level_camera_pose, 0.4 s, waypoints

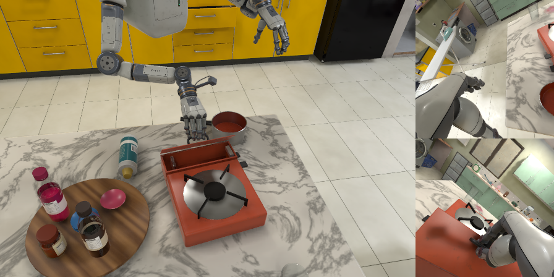R -10 693 807, 12 91 -39, 28 -41 -87, 1, tips 15 35 125, 22 49 125, 4 52 124, -12 52 122, -28 49 109. L 231 494 1096, 0 100 0, -65 0 76, 96, tips 15 12 123, 21 -106 124, 4 -106 125, -13 -107 122, -28 -104 102. Camera 845, 1 66 75, 100 -2 0
R498673452512591461528459413001t500500500i500500500m500500500r500500500l500500500 L558624524500600500435500576096t500500500i500500500m500500500r500500500l500500500

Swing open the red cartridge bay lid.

R495673460518579441524439425000t502520493i499493497m500498500r499499499
